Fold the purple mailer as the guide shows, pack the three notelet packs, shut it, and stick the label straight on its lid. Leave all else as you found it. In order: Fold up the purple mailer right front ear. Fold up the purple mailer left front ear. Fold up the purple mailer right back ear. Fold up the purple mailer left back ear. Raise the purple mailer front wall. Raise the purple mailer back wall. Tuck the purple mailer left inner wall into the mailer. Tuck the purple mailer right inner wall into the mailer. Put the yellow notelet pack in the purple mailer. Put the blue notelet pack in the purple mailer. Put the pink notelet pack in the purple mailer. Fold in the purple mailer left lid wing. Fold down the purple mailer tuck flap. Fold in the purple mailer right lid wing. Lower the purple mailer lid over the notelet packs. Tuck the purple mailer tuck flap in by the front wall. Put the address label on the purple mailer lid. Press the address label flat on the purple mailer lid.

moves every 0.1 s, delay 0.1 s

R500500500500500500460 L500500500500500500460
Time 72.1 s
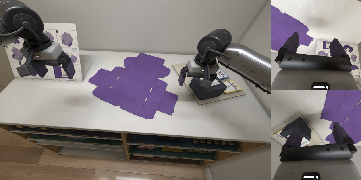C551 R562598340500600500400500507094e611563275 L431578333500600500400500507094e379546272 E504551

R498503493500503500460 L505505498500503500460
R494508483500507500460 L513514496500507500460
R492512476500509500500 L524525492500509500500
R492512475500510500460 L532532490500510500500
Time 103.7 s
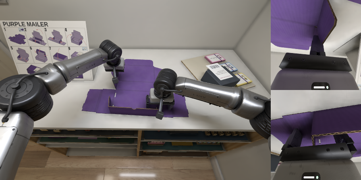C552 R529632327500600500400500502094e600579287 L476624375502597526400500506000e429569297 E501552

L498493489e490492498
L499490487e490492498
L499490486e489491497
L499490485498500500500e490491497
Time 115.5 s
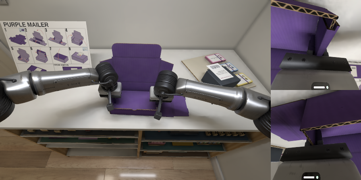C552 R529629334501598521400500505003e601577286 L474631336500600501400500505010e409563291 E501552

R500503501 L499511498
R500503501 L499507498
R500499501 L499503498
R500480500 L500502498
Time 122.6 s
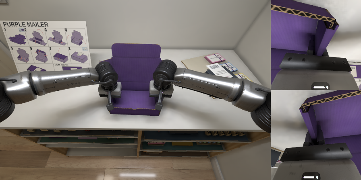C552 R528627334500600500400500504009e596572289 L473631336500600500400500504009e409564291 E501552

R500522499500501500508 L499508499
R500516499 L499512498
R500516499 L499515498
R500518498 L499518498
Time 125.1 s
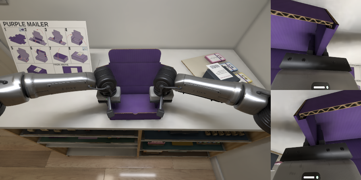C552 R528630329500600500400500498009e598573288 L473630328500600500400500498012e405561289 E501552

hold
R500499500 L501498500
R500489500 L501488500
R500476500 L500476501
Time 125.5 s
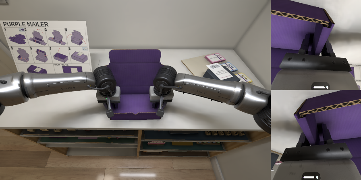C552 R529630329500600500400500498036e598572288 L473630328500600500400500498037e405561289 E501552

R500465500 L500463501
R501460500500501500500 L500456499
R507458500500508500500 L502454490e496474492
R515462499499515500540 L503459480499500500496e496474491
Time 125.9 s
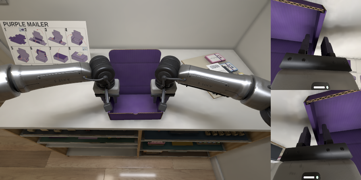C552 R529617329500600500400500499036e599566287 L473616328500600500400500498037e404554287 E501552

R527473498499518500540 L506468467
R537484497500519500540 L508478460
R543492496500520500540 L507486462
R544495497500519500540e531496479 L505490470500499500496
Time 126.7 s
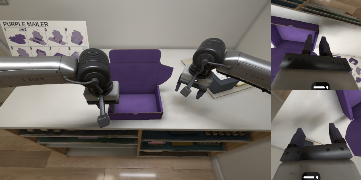C552 R557602328499600500413499549077e619559274 L477598307500600500400500498025e400542282 E501552

R541498515500519499500
R540498516500519500500 L500500501500500500496
R540498517500519500500 L500500501
R541498518500519500500 L500500500500500500496
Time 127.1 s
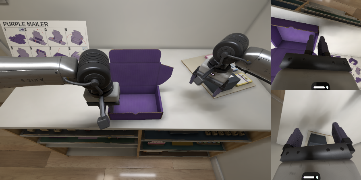C552 R575601334500600500430500571089e625560269 L477597306500600500400500498017e400542281 E501552

R541498518500519500500
R540498517500519500500 L500500500500500500497
R534498514500519499500e501498498
R527499511500518499500e499497501 L500501500500500500497
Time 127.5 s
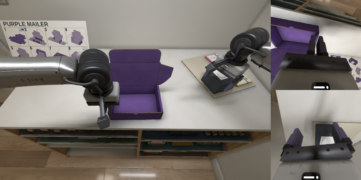C552 R592600342499600500452500588089e626561268 L477597306500600500400500498009e400542281 E501552

R515499507500511500500e499497500
R505500503500504500500 L499500500500500500497
R500500500
hold
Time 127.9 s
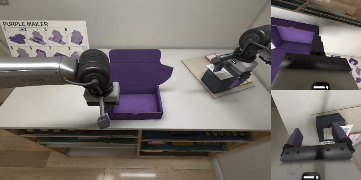C552 R599600345499600500468500595089e626559268 L477597306500600500400500498000e400542281 E501552

hold
hold
R499500501
L500500501
R499500501
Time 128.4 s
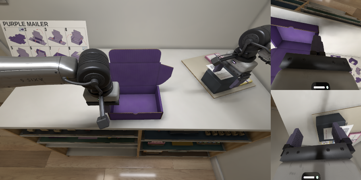C552 R599600345500600500468500595089e626559268 L477597306500600500400500498000e400542281 E501552

hold
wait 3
R501500499 B500500501
R502500498500501500500 B500499502
R503500498 B500499504
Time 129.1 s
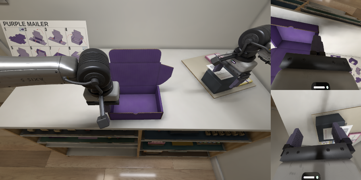C552 R599600345500600500468500595089e626559268 L477597306500600500400500498000e400542282 E501552

R503500498 B500499504
R504500497500501500500 B500499505
R504500496 B500498506
R505500495500502500500 B500498507
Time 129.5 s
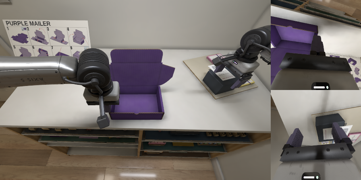C552 R600600344500600500469500595089e627560266 L477597306500600500400500498000e400542282 E501552

R506500494 B500497507
R506500494500502500500 B500497508
R507500494 B500497510
R507500493500502500500 B500497511
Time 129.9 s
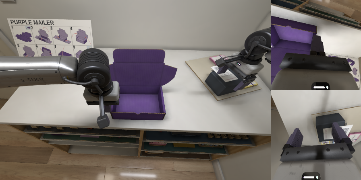C552 R603600341500600500472500596089e629560264 L477597306500600500400500498000e400542282 E501552

R507500492500502500500 B500497511
R508500492500503500500 B500496511
R510500491500503500500 B499496512
R509500490500502500500 B499496514
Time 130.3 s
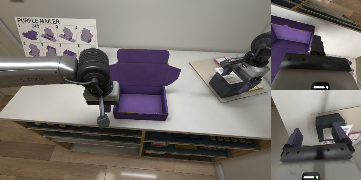C552 R606600338500600500475500597089e632560261 L477597306500600500400500498000e400542282 E501552

R509501489500503500500 B500496515
R509500490500503500500 B500495515
R511499490500503500500 B500495515
R511500488500503500500 B499494516
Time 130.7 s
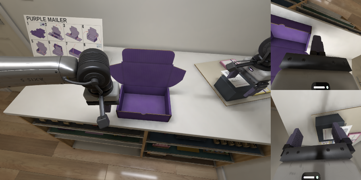C552 R610600334500600500479500598089e636561256 L477597306500600500400500498000e400542282 E501552

R511500488500503500500 B499494517
R511500486500504500500 B499494518
R512500487500504500500 B499494519
R511500486500504500500 B499494520
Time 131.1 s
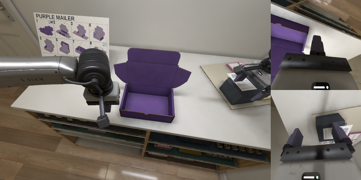C552 R615600328500600500484500599089e639562250 L477597306500600500400500498000e400542282 E501552

R511500485500504500500 B499494520
R511500485500504500500 B499493520
R512500485500504500500 B499493521
R513500484500504500500 B499493522
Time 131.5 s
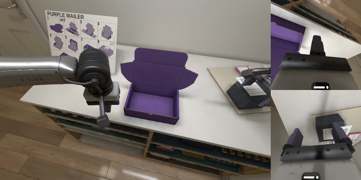C552 R619600322500600500490500599089e643563244 L477597306500600500400500498000e400542282 E501552

R511500484500504500500 B498493522
R511500483500504500500 B498493522
R512500482500505500500 B498492523
R512500483500505500500 B498492524
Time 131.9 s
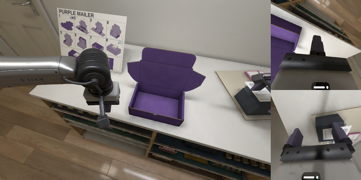C552 R625600315500600500496500600089e646564237 L477597306500600500400500498000e400542282 E501552

R511500483499505500500 B498492524
R511500481499505500500 B497492524
R511500481500505500500 B497492524
R512500480500505500500 B497492525
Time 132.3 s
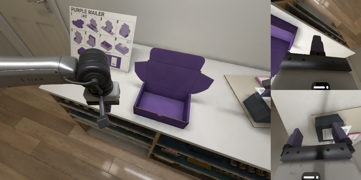C552 R629600308500600500503500600089e649566229 L477597306500600500400500498000e400542282 E501552

R512500482500504500500 B497492525
R511500481500505500500 B497492526
R510500480500505500500 B497491526
R510500480500505500500 B496491526
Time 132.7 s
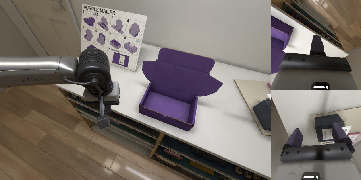C552 R634600300500600500510500599089e651568221 L477597306500600500400500498000e400542283 E501552

R510500481500505500500 B495492526
R510500480500505500500 B496492526
R509500479500505500500 B496492526
R510500481500505500500 B496492526
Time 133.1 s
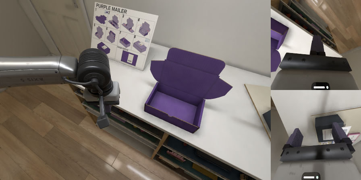C552 R638600291500600500517500599089e653570212 L477597306500600500400500498000e400542283 E501552

R509500479500505500500 B496492526
R508500480500505500500 B495492526
R508500480500505500500 B494492526
R508501479499506500500 B495492527
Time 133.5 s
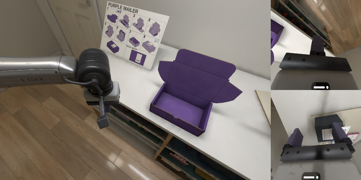C552 R642599283500600501524499597089e653572204 L477597306500600500400500498000e400542283 E501552

R508500480500506500500 B495492527
R508499481500505500500e499507481 B495492526
R507500480500505500500e498508481 B495492525
R507500480500505500500e498509482 B494493525
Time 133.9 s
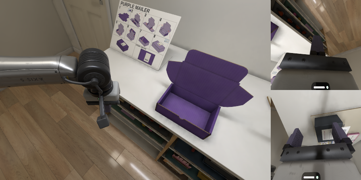C552 R645599274500600500532500595089e653574195 L477597306500600500400500498000e400541283 E501552

R506500481500505500500e498507482 B494494526
R506501480499505500500e497509484 B495493526
R506500481500505500500e497507483 B495493525
R506499482500505500500e497505483 B494494524
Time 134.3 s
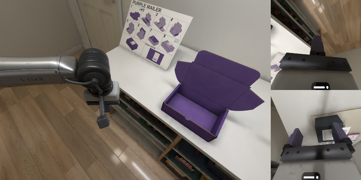C552 R648600266500600500539500592089e652578188 L477598306500600500400500498000e400542283 E501552

R505501480499504500500e496507483 Le500499499 B494494524
R504500481500504500500 B494494524
R505499484501505500500 B494494524
R505501482500505500500 B495494523
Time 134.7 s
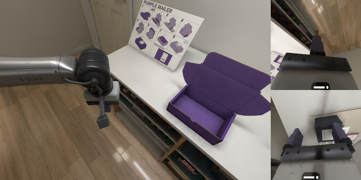C552 R650600258500600501545499589089e651581181 L477597306500600500400500498000e400541282 E501552

R505501482499504500500 B495495522
R504500483500504500500 B494495522
R503500483500504501500 B494495522
R504500483500504500500e495507488 B495495521
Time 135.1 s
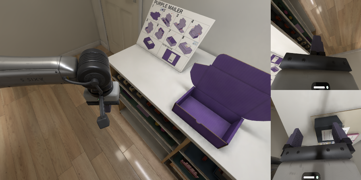C552 R652600251500600500551499586089e649583174 L477597306500600500400500498000e400541282 E501552

R504500484500504500500e495507489 B495496520
R503500486500504500500e495506489 B495496520
R502500485500504500500e495504490 B495496520
R503500485500504500500 B495496519
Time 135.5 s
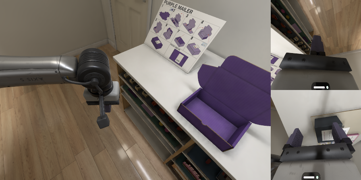C552 R653600244500600500556500583089e647585169 L477597306500600500400500498000e400541282 E501552

R503500486500504500500 B495497518
R502500487500503500500 B496497517
R502500487500503500500 B496497516
R503500488500503500500 B496497516
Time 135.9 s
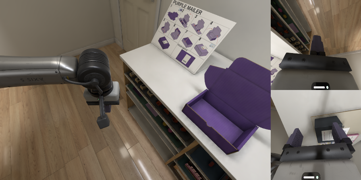C552 R654600239500600500560500580089e645587164 L477597306500600500400500498000e400541282 E501552

R502500488500503500500 B496497515
R501500489500503500500 B496498514
R501500490500503500500 B496498513
R501500490 B497498513
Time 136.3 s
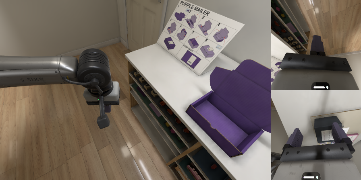C552 R655600234500600501563500577089e642588160 L477597306500600500400500498000e400541282 E501552

R502500491500502500500 B497498512
R502500491500503500500 B497498511
R501500492 B497498510
R501500492500502500500 B497499510
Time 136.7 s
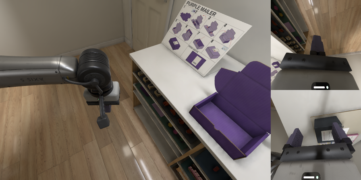C552 R656600230500600501566500575089e641589157 L477597306500600500400500498000e400541282 E501552

R500500493 B498499509
R500500494500501500500 B498499508
R501499496500501500500 B498499507
R501500496 B498499506
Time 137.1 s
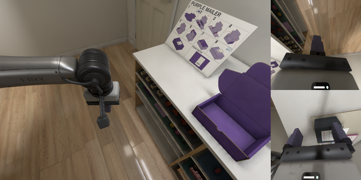C552 R656600227500600501567499574089e639589155 L477597306500600500400500498000e400541282 E501552

R500500496499501500500 B499499505
R500500497500501500500 B499499504
R500500498500501500500 B499500503
hold
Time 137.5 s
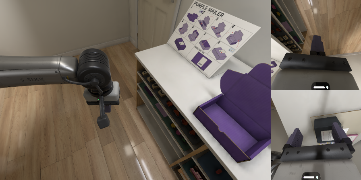C552 R656600226500600500568500573089e639589154 L477597306500600500400500498000e400541281 E501552

R500501498 B500500501
hold
hold
hold
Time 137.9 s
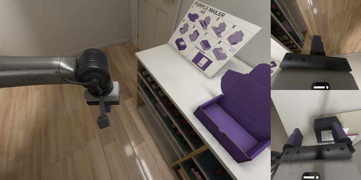C552 R656600225500600500569500573089e638589154 L477597306500600500400500498000e400541281 E501552

hold
E490499
E468498
E437496
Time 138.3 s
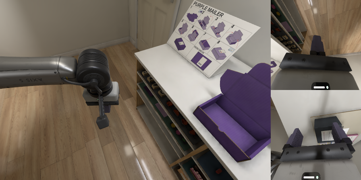C552 R656600228500600500567500574089e640589156 L476597306500600500400500496000e399541279 E500552

E403495
E375493
E355492
E346491
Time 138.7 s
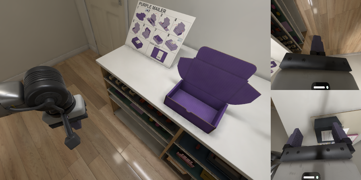C551 R646600289500600500533500594089e659590216 L450598290500600500410500457000e389542236 E477551

E347492
E361492
E385494
E417495
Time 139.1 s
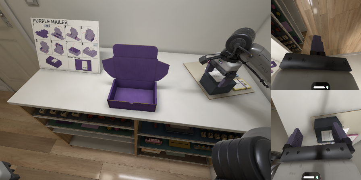C549 R586601362500600500471500596089e639590311 L426598248500600500452500412000e409542169 E441549

hold
hold
hold
hold
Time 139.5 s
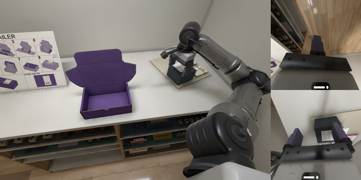C548 R556601377500600500451500587089e618590339 L425599231500600500472500404000e425542150 E428548

hold
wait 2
R510501507e507493494
R521501514e512485489
R532502521e518476483
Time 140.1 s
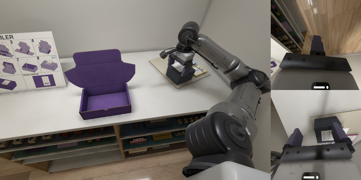C548 R556601379500600500451500587089e619589339 L425599231500600500472500404000e426542149 E428548

R537502525e518468481
R540502527500501500500e516462482
R539502528e511460485
R540504528e506476491
